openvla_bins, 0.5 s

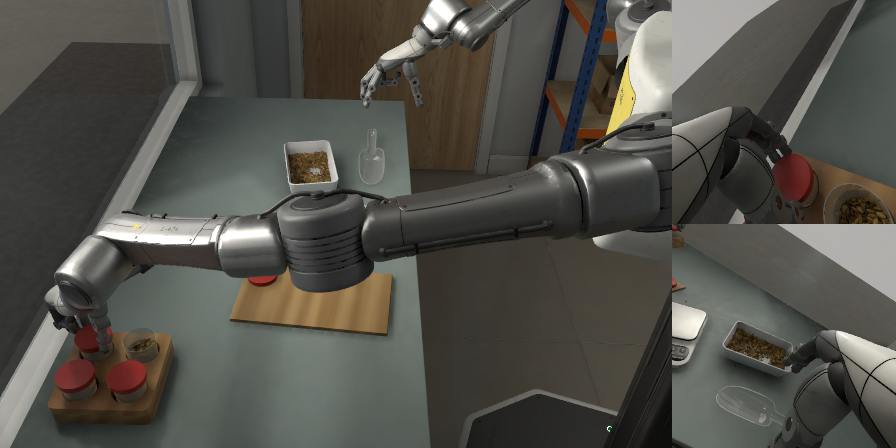R 132 -282 1487, -1 86 52, -100 -5 7, 104, tips 9 -10 133, 26 113 134, 7 113 136, -11 43 72. L -402 180 1059, 1 79 61, 78 38 -50, 55, tips 13 -14 134, 26 -85 135, 7 -85 135, -11 -43 68. Base. Camera 863, 0 -79 -61

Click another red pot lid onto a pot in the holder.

128 128 128 128 128 128 255 128 128 128 128 128 128 128 128 128 128 128 128 129 134 133 128 128 128 91 131 102 121 127 142 126 127 141 124 128 127 125 128 128 128
